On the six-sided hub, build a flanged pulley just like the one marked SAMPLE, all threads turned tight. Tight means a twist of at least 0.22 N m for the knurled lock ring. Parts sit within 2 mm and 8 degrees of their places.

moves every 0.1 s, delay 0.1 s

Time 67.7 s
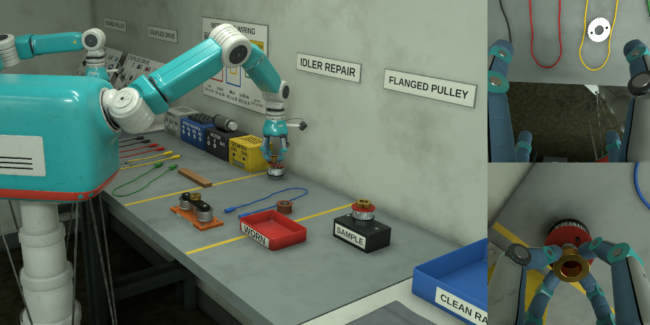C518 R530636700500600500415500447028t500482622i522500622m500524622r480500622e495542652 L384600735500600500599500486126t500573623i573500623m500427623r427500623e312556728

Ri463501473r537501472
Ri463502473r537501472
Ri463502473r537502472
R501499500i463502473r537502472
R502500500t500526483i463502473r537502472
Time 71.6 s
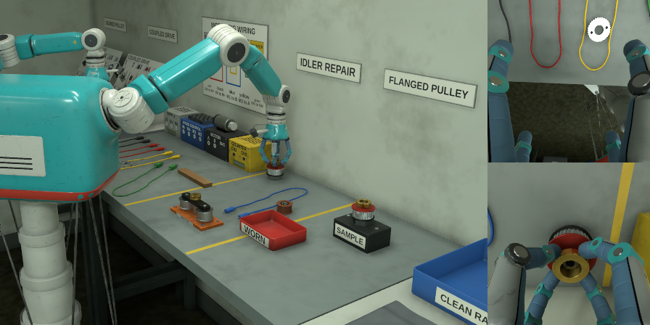C518 R531638699500600500520500598032t500479623i523500622m500525623r478500623e493542655 L384601735500600500599500486126t500573623i573500623m500427623r427500623e312556728

R499499499500488500500t500497499i503500499m500503499r497500499
R499499499500477500500t500494500i505500500m500505500r495500500
R499499500500464501500i503500501r495500500
R499498500500454501500t500496501i502500501m500501501
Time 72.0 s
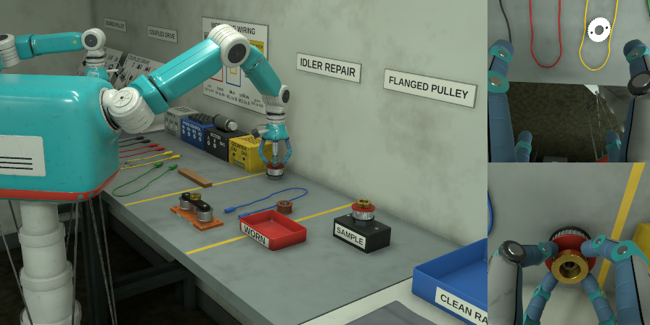C518 R530639699500600500495500600041t500474622i527500622m500529622r474500622e495543652 L384600735500600500599500486126t500573623i573500623m500427623r427500623e312556728

R499499499500451500500
R498499500500450500500
R498499500500449500500m500499500
R499499499499450501500
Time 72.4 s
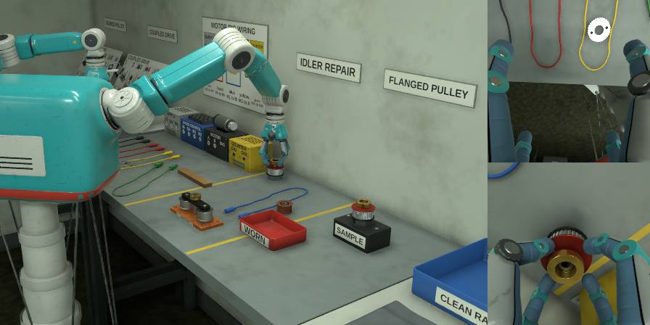C518 R530638699500600500429500570044t500472623i528500623m500529623r471500623e498545647 L384600735500600500599500486126t500573623i573500623m500427623r427500623e312556728

R499499498499449501500
R499499498500450500500
R498499498501450500500
R498498498500451501500
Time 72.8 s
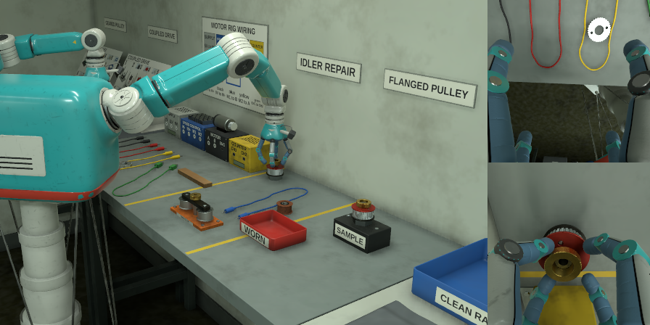C518 R529639699501600500400501501044t500471623i528500623m500529623r471500623e501548643 L384600735500600500599500486126t500573623i573500623m500427623r427500623e312556728

R499498499499458501500
R500499499500469500500
R500499499500483500500
hold
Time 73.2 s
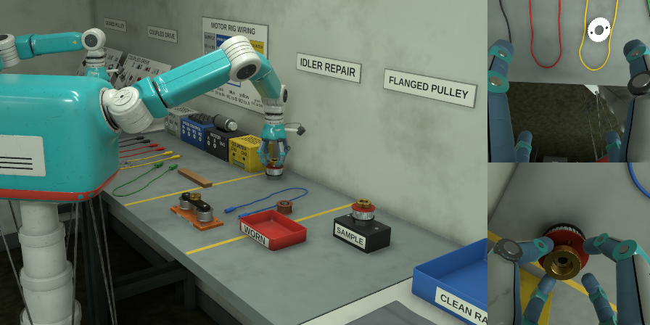C518 R529639699500600500414500449045t500471623i528500623m500529623r471500623e502549642 L384601735500600500599500486126t500573623i573500623m500427623r427500623e312556728

R499499499
hold
Ri497500501m500496500r503500501
Ri496500501m500495500r504500501
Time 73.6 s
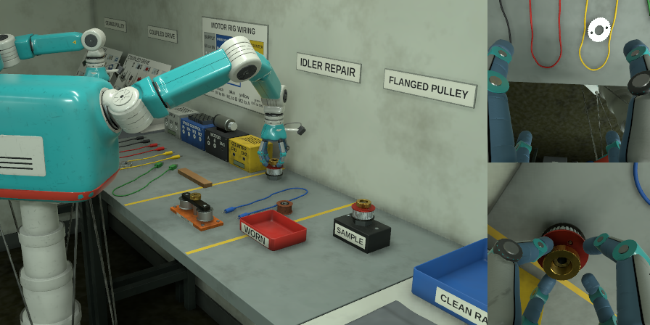C518 R529639699500600500415500447044t500470623i528500623m500528623r471500623e502549642 L384600735500600500599500486126t500573623i573500623m500427623r427500623e312556728

Ri496500500m500495500r504500500
Ri494500500m500495500r506500500
Ri494500500m500495500r506500500
Ri495500500m500495500r501500500
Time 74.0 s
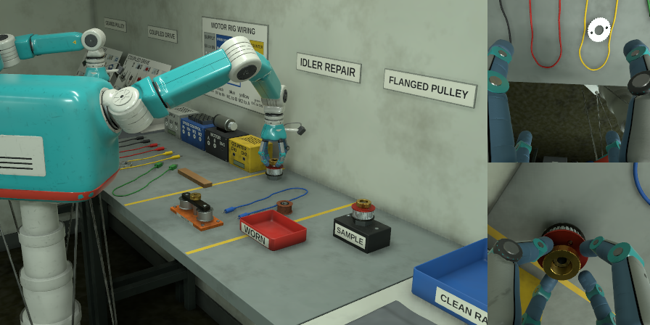C518 R529639699500600500415500447039t500470624i522500624m500522623r475500624e502549642 L384600735500600500599500486126t500573623i573500623m500427623r427500623e312556728

Ri494500500m500495500r500500499
Ri494500500m500495500
Ri499500500m500495500
Ri500500499m500494500
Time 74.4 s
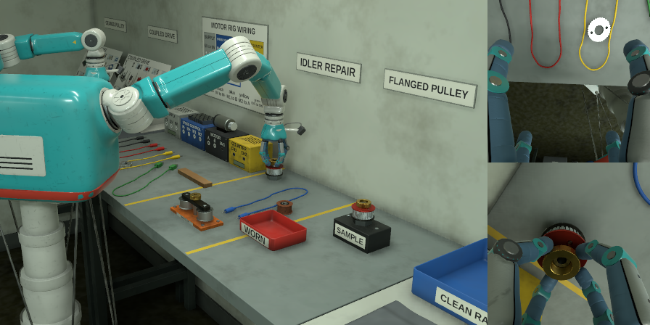C518 R529639699500600500415500447033t500470624i519500624m500517623r474500623e502549642 L384600735500600500599500486126t500573623i573500623m500427623r427500623e312556728

Rm500494500
Rt500508497i487500494m500491495r510500496
Rt500520492i471500484m500476484r526500487
Rt500530484i461500470m500465469r538500475
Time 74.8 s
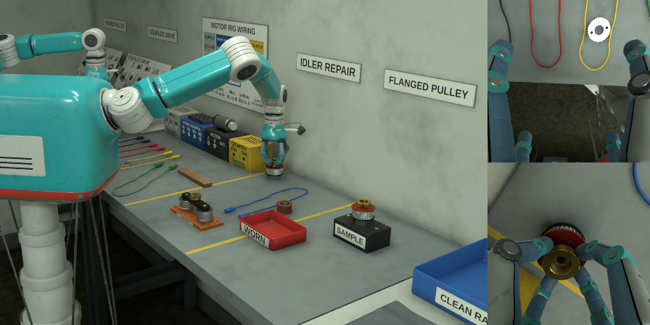C518 R529639698500600500415500447029t500471623i517500623m500514623r476500622e502549642 L384600735500600500599500486126t500573623i573500623m500427623r427500623e312556728

R500498500501501500500t500532482i461500468m500464467r539500472
R500501500501506500500i463500470m500465470
R500503499500515500500m500467472e500502502
R501504498500533500500
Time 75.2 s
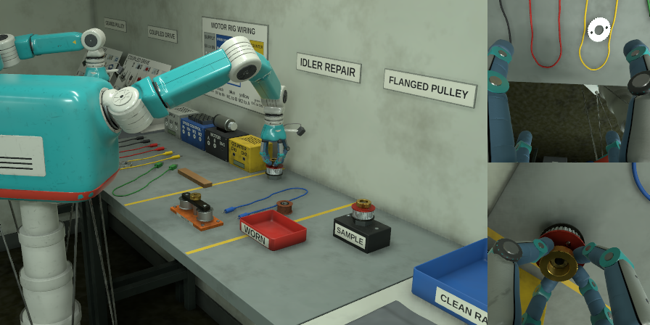C518 R529639699500600500410501457027t500471623i514500622m500512621r476500622e502549642 L384600735500600500599500486126t500573623i573500623m500427623r427500623e312556728

R502504497500550500500i464499471r539499472
R502504496499557500500
R501504495499558500500
R501504494499559500500i465499471r539499472e495494508
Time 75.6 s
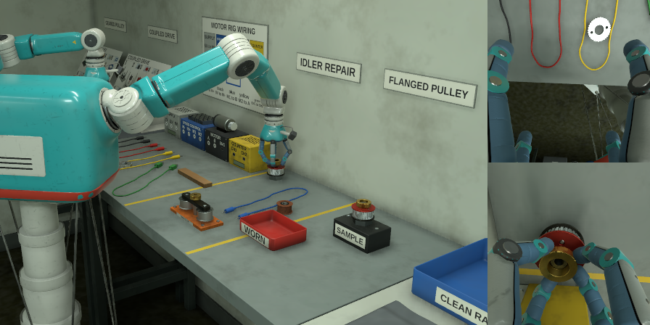C518 R529639699501600500406501533027t500471623i514500622m500512621r476500622e500547645 L384600735500600500599500486126t500573623i573500623m500427623r427500623e312556728

R500504493500559500500i465499471m499467472r539499472
R499504494500559500500i465499472m499467472r539499472
R498504496500557501500i465498472m499467472r539498472
R498504497500548501500i465498472m499467473r539498472
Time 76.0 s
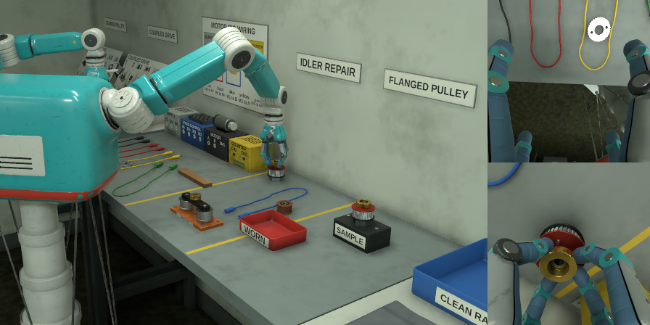C518 R529639698501600500464500593027t500471623i514500622m500512621r476500622e496543649 L384600735500600500599500486126t500573623i573500623m500427623r427500623e312556728

R499503497500536501500i465498472m499467473r539498472
R499504496500521501500i465498473m499467473r540498472
Ri465498473m499467473r540498472
Rt500532482i465498473m499467473r540498472
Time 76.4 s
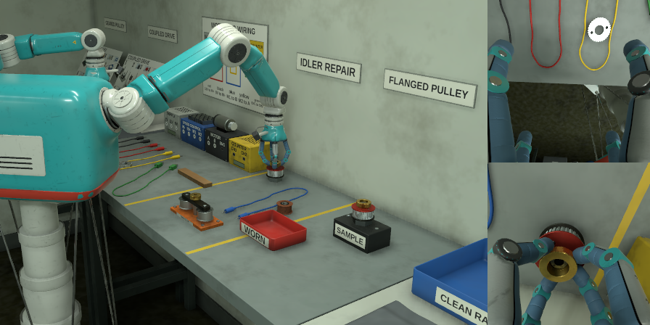C518 R529639698501600500496500600027t500471623i514500622m500512621r476500622e494541652 L384600735500600500599500486126t500573623i573500623m500427623r427500623e312556728

Ri466498473m498467473r540498472
R498503496t500525488i472498481m499474481r532498481
R498501496t500509497i489499495m499490495r513499496
R498498496t500499500i501500500m500501500r500500501
R499498497t500498500i502500500m500502500r499500500
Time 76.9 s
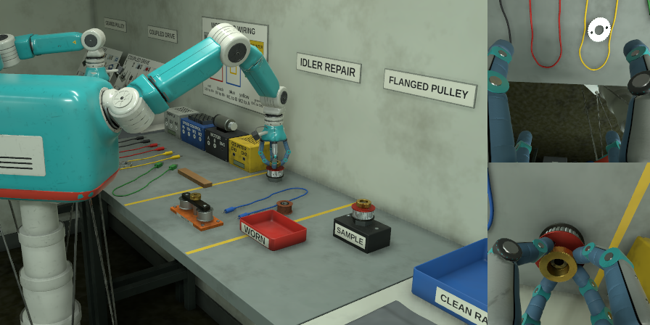C518 R529639698500600500497500600029t500470623i515500622m500513622r475500623e494541652 L384601735500600500599500486126t500573623i573500623m500427623r427500623e312556728

R500498497t500497500i502500500m500502500r498500500
R501498497t500497499i503500499m500503499r497500499
R502498496t500496500i514500500m500514500r496500500
R504497495t500499500i516500500m500518500r496500500
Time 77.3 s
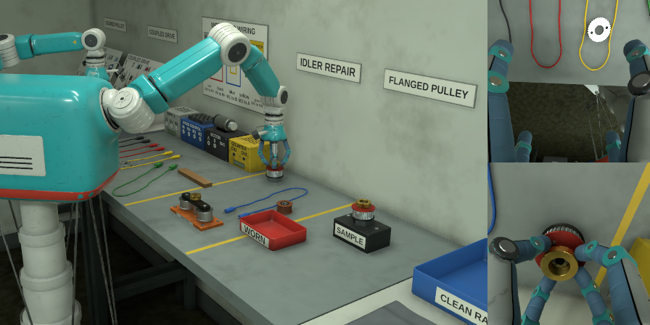C518 R529639697500600500497500600037t500467623i519500622m500517622r472500623e495541651 L384600735500600500599500486126t500573623i573500623m500427623r427500623e312556728

R504497495t500502500i511500500m500514501r498500500
Rt500504500i504500500m500506501
hold
R500499499m500499500
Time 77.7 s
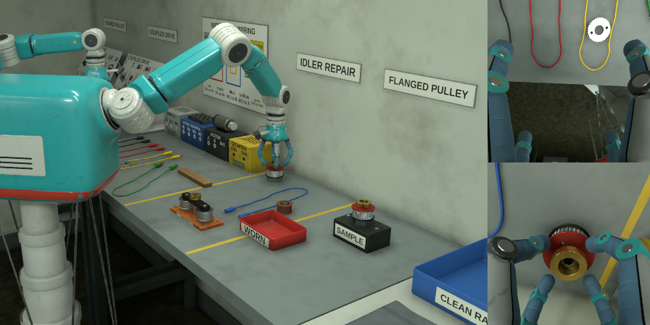C518 R530638695500600500497500600050t500468623i531500623m500532623r469500623e495541650 L384600735500600500599500486126t500573623i573500623m500427623r427500623e312556728

Rm500499500
Rt500503500i497500500m500496500r504500500 Lt500496500i496500500m500504500r504500500
R499498499t500504500m500496500 Lt500488500i488500500m500512500r512500500
Rt500504500i496500500m500495500r504500500 Lt500488500i488500500m500512500r512500500
R499498499t500504500i496500500m500495500r504500500 Lt500490500i489500500m500511500r511500500
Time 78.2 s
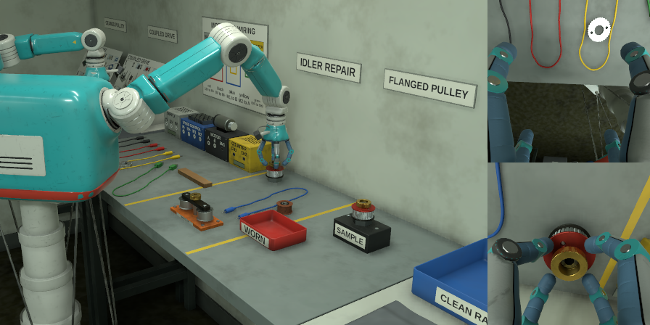C518 R530638695500600500497500600043t500472623i529500623m500528623r472500623e495541650 L384600735500600500599500486115t500564624i564500624m500436624r436500624e312556728

R500498499t500504500m500496500r504500500 Lt500494500i489500500m500511500r511500500
Rt500504500i496500500m500495500r504500500 Lt500495500i489500500m500511500r511500500
Rt500504500m500495500r504500500 Lt500495500i489500500m500511500r511500500
Rt500504500i496500500m500498500r505500500 Lt500494500i490500500m500510500r510500500
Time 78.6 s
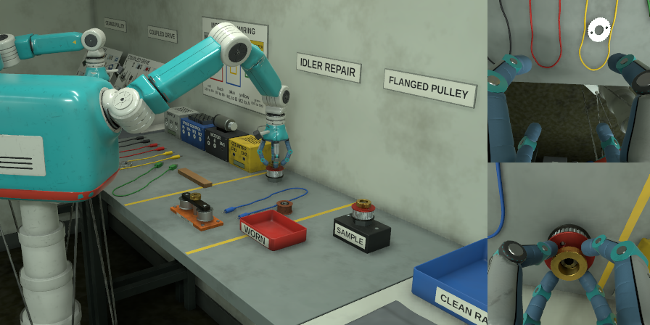C518 R530638695500600500497500600034t500477623i525500623m500524623r476500623e495540650 L384600735500600500599500486093t500555624i551500623m500449624r449500623e312556728

Rt500499500i496500501m500501500r499500500 Lt500493500i496500500m500504500r504500500
Rt500501499i500500501m500498499r502500499 Lt500492500i496500500m500504500r504500500
Rt500513495i484500493m500481492r518500492 Lt500499500i499500500m500501500r501500500
Rt500522489i472500483m500469482r530500483 Lt500495500i486500498m500514498r514500498
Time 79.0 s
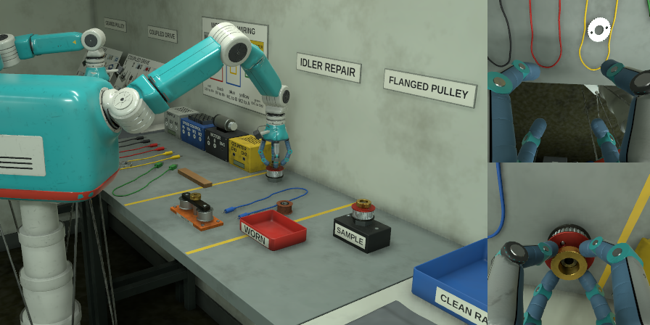C518 R530638695500600500497500600033t500477623i523500624m500523623r477500623e495540650 L384600735500600500599500486078t500547624i545500624m500455624r455500624e312556728

R499498499t500522488i471500481m500468481r531500481 Lt500499500i498500500m500502500r502500500
R498491497i472500483r530500482 Lt500496500i501500500m500499500r499500500
R496483496m500470482
R493474495t500523486i469500480m500466478r533500478e494485488
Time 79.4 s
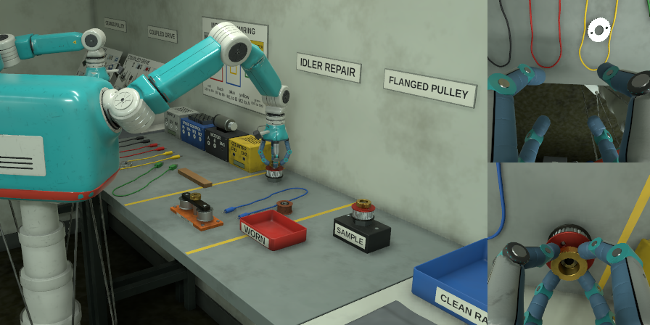C518 R530637695500600500497500600029t500479622i521500622m500522623r479500623e494538648 L384601735500600500599500486072t500544624i541500623m500459623r459500623e312556728

R490466494t500526484i466500476m500463474r536500475e491481485
R487462495t500528482i463500472m500461470r538500471e487478486
R484461496500499500500e488480484
R480463499500489503500e496489477
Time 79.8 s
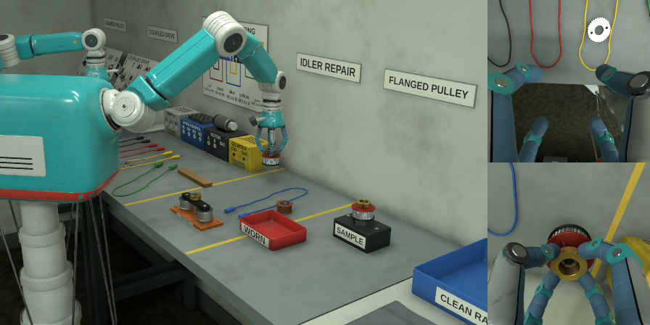C518 R525623693500600500496500600028t500479622i521500622m500521623r479500622e489530641 L384600735500600500599500486072t500543624i542500623m500458623r458500623e312556728

R478465502501476506500e507501472
R477468504503462509500e512509473
R475470507506452511500
R473471509509449511500
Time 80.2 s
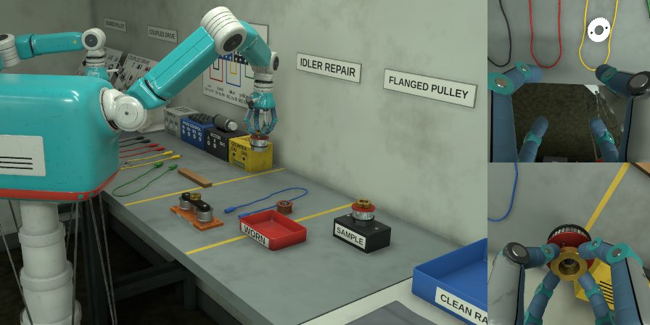C518 R515609694490599501455494589028t500479622i521500622m500521623r479500622e493532630 L384600735500600500599500486072t500543624i542500623m500458623r458500623e312556728

R472472511511449511500
R472475511513449511500
R471476512515450511500e516524500
R470476513517450510500e514523504
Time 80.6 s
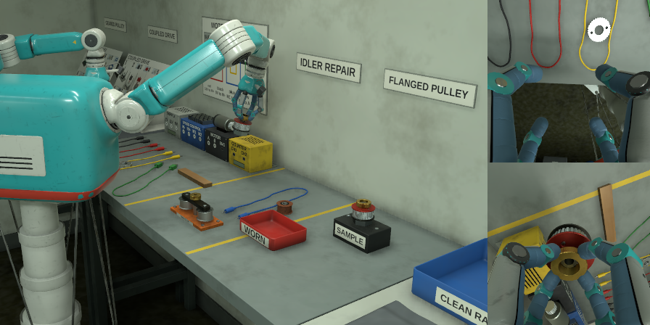C518 R502599699472596504409472530028t500479622i521500622m500521623r479500622e500541627 L384600735500600500599500486072t500543624i542500623m500458623r458500623e312556728

R470477513520451510500e507513507 L499498499500498499500
R471477512522452510500 L500493499499489494500
R470476513525453509500 L500487500497479488500
R469475513527454509500 L501481501493468482500
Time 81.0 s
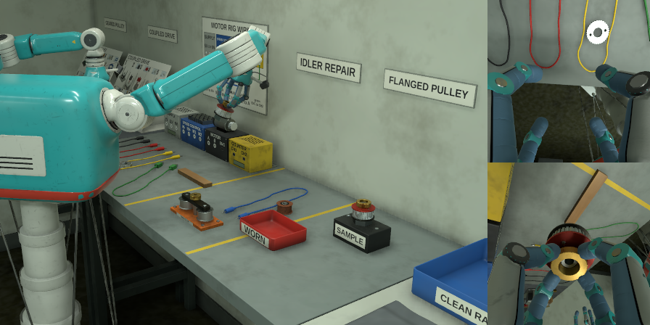C518 R490589705455589506420463452028t500479622i521500622m500521623r479500622e500543631 L385599735507600499600493497072t500543624i542500623m500458623r458500623e308556729

R470476513529455509500 L502477501488460477500
R471477513531457509500 L502473500484457476500
R471477512533458509500 L502471500480458477500
R471477512535459508500 L503471500475460478500
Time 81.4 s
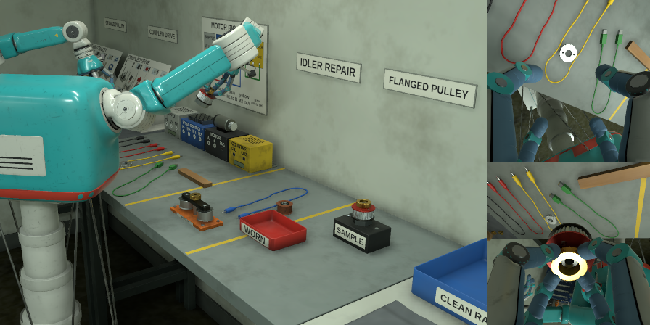C518 R476580711440579509474491404028t500479622i521500622m500521623r479500622e498540636 L386588736541591494577469556072t500543624i542500623m500458623r458500623e293558730

R471477512537461508500 L504471501471462478500
R470477513538463508500 L505471501467465478500
R470477512540465508500 L507472500465468478500
R471477512542467507500 L508473500462471479500
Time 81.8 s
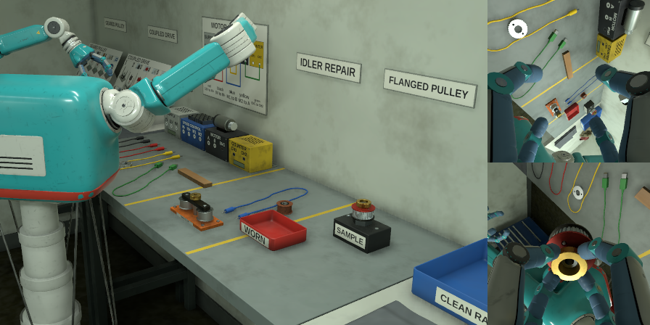C518 R463570718426566510528545415028t500479622i521500622m500521622r479500622e497539640 L389575736573567489525490596072t500543624i542500623m500458623r458500623e281564730

R471477512543468507500 L510473499459475480500
R471477512544470507500 L513475499456479480500
R471477512546472507500 L516477499455483479500
R471477512548474507500 L520479498453488479500
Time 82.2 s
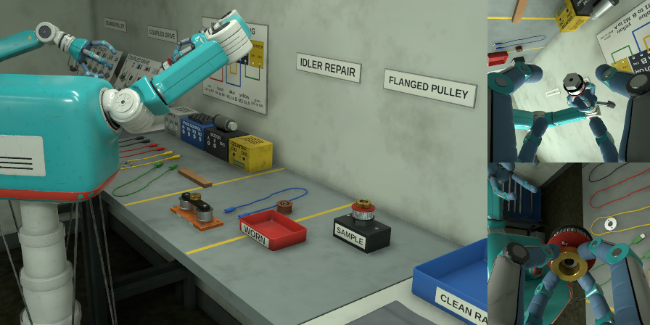C518 R450560723415552512549585479028t500479622i521500622m500521622r479500622e495538646 L395564736593533486495549587072t500543624i542500623m500458623r458500623e278571730

R471478512548477506500 L522483496452492480500
R474480510549479506500 L522488496452497480500
R478483508549481506500 L520493496454501480500
R483487506542485505500 L516496497461503484500
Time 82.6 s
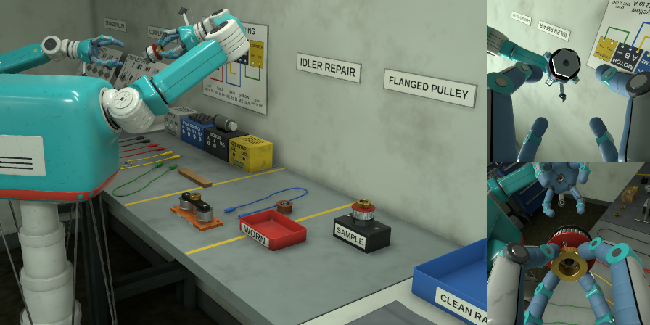C518 R438552729407535513536574556028t500479622i521500622m500521622r479500622e494539650 L404557735599493485511594532072t500543624i542500623m500458623r458500623e285586732

R489490504531490504500 L511497497472504488500
R494494501517495503500 L505497498485502493500
hold
R500497498
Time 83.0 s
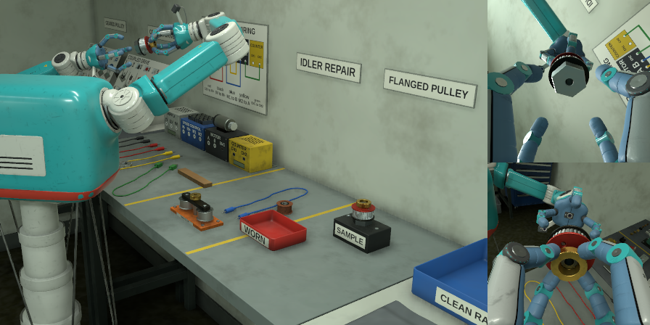C518 R433549731404526513525548584028t500479622i521500622m500521622r479500622e494540652 L408556735596474487526597496072t500543624i542500623m500458623r458500623e290596730

hold
hold
hold
R500498498501500501500 L500498498
Rm499461471 L499498497
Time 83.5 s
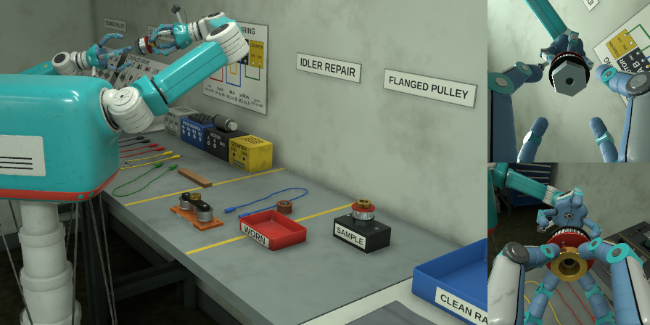C518 R433549731404526513525548584028t500479622i521500622m500521622r479500622e494541652 L408556735596474487526597497072t500543624i542500623m500458623r458500623e290596730

L499498497
hold
hold
L509497498t500497500i497500500m500503500r503500500
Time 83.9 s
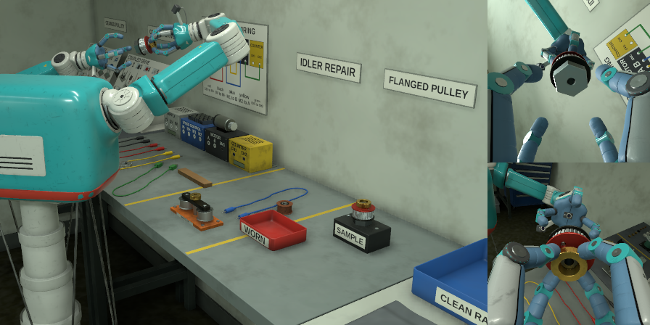C518 R433549731404526514525548584028t500479622i521500622m500521622r479500622e494541652 L408555734596474487526597497072t500543624i542500623m500458623r458500623e290595730

L519495497t500495500i495500500m500505500r505500500
L523494496t500495500i495500500m500505500r505500500
L521494497t500494500i495500500m500505500r505500500
L516494498t500494500i495500500m500505500r505500500
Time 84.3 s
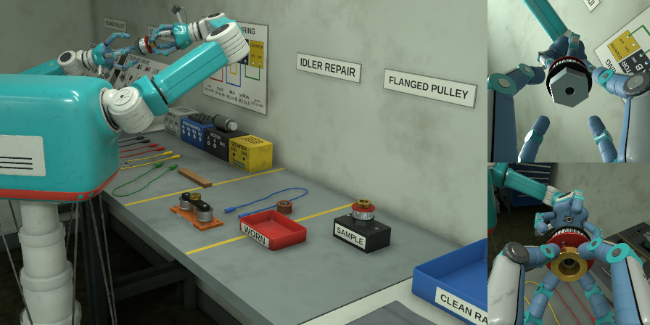C518 R434549731404526514525548584028t500479622i521500622m500521622r479500622e494541652 L416554734596474487525597497063t500538624i538500623m500462623r462500623e298592731

L511495498t500494500i495500500m500505500r505500500
Lt500494500i495500500m500505500r505500500
L501498498t500494500i495500500m500505500r505500500
Lt500494500i495500500m500505500r505500500
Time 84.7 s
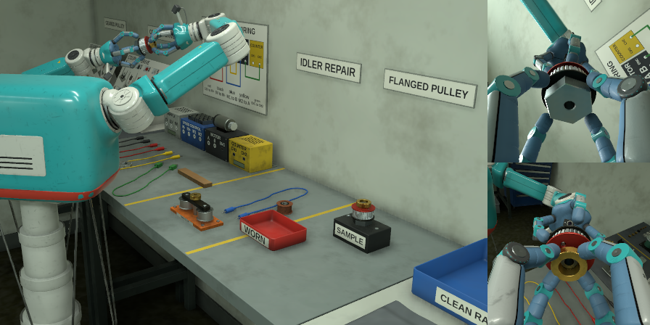C518 R434549731404526514525548584028t500479622i521500622m500521622r479500622e494541652 L420553733596474487526597497050t500531624i533500623m500467623r467500623e301591731

Lt500499499i495500500m500505500r505500500
Lt500500499i495500500m500505500r505500500
Ri463501472m499461472 Li499500500m500501500r505500500
Lr505500500
